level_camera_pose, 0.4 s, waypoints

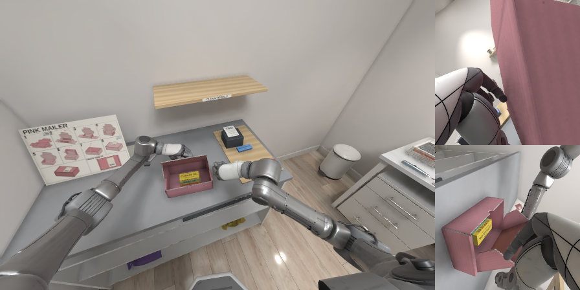R 14 515 414, -26 53 80, -95 2 -32, 11, tips 15 31 134, 17 71 135, 7 47 80, -11 44 71. L -154 590 515, 53 84 13, -85 52 9, 55, tips 11 -2 134, 16 -100 135, 7 -47 80, -11 -44 71. Base. Head -7 42. Camera 682, 0 68 74, 100 0 0
R503629354474553580405502468011t500500500i500500500m500500500r500500500 L461648379553584513415552509055t500500500i500500500m500500500r500500500 B500500500 E500500

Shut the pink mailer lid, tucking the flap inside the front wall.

R492611349482573566406508466011i500499500 Lm500500499r500500499 E501500
